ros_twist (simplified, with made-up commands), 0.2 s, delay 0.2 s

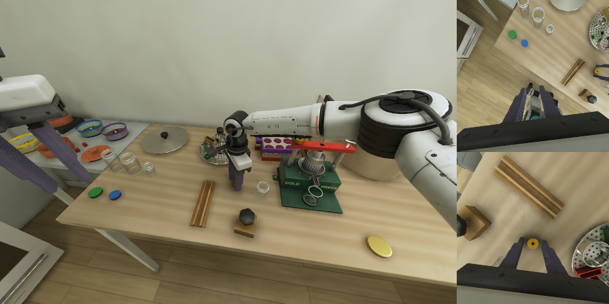R 521 -26 21, -1 0 -100, 93 36 -1, 48. L 333 301 277, 0 0 -100, 57 -82 0, 36. Base. Head 0 41. Camera 154 0 501, 75 0 -66, 0 -100 0

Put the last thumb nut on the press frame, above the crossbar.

right_twist: {linear: {x: -0.001, y: 0.001, z: -0.004}, angular: {x: 0.00, y: -0.04, z: 0.00}}
right_gripper: {position: 0.022}
left_twist: {linear: {x: 0.000, y: 0.000, z: 0.000}, angular: {x: 0.00, y: 0.00, z: 0.00}}
left_gripper: {position: 0.036}
cmd_vel: {linear: {x: 0.000, y: 0.000}, angular: {z: 0.00}}
head: {pan: 0.00, tilt: 0.00}
